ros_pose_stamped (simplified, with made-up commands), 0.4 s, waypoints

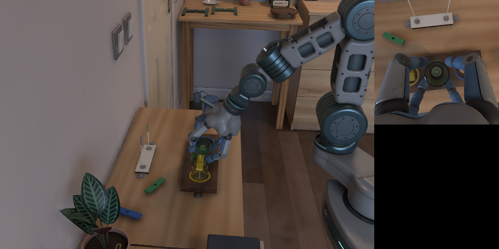R 472 -239 63, 46 -14 -88, -79 -52 -33, 59, tips 0 -38 157, 39 0 157, 0 40 158, -39 0 157. Base. Camera 571 705 714, -5 -85 -52, -100 5 0
pose: {position: {x: 0.4720, y: -0.2392, z: 0.0629}, orientation: {x: -0.836, y: 0.488, z: -0.243, w: 0.058}}
gripper: {position: 0.0592}
thumb: {thumb_x: 0.0000, thumb_y: -0.0382, thumb_z: 0.1570}
index: {index_x: 0.0393, index_y: 0.0000, index_z: 0.1570}
middle: {middle_x: 0.0000, middle_y: 0.0400, middle_z: 0.1576}
ring: {ring_x: -0.0393, ring_y: 0.0000, ring_z: 0.1572}
base: {forward: 0.0000, left: 0.0000, turn_left: 0.000}

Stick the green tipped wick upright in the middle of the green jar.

pose: {position: {x: 0.4720, y: -0.2392, z: 0.0770}, orientation: {x: -0.836, y: 0.488, z: -0.243, w: 0.058}}
gripper: {position: 0.0629}
thumb: {thumb_x: 0.0000, thumb_y: -0.0409, thumb_z: 0.1570}
index: {index_x: 0.0412, index_y: 0.0000, index_z: 0.1570}
middle: {middle_x: 0.0000, middle_y: 0.0419, middle_z: 0.1576}
ring: {ring_x: -0.0413, ring_y: 0.0000, ring_z: 0.1572}
base: {forward: 0.0001, left: 0.0000, turn_left: 0.000}
